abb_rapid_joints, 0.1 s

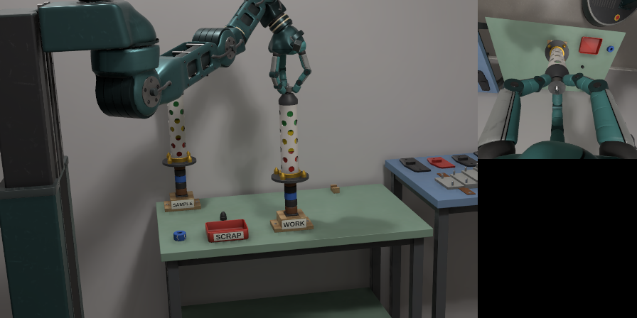R joints -55 91 27 -41 -105 -117, 482 451 394, 0 0 -100, -91 41 0, 24, tips 0 -21 152, 17 10 152, -18 11 152. Torso joints 572. Base. Camera 130 -1428 721, 11 96 -26, 99 -12 -4
MoveAbsJ [-54.8,91.4,27.4,-40.6,-105.2,-117.2], vmax, fine, tool0;
g_MoveTo 24.3;
Set_thumb [0.0,-20.7,151.7];
Set_index [16.8,9.7,151.7];
Set_middle [-18.4,10.6,151.7];
Set_torso [571.6];
Set_base [0.0,0.0,0.0];

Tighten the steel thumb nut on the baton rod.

MoveAbsJ [-54.8,91.8,26.7,-40.4,-104.8,-117.3], vmax, fine, tool0;
g_MoveTo 26.2;
Set_thumb [0.0,-22.3,151.7];
Set_index [17.3,9.4,151.4];
Set_middle [-19.0,10.9,151.5];
Set_base [-0.2,0.0,0.0];
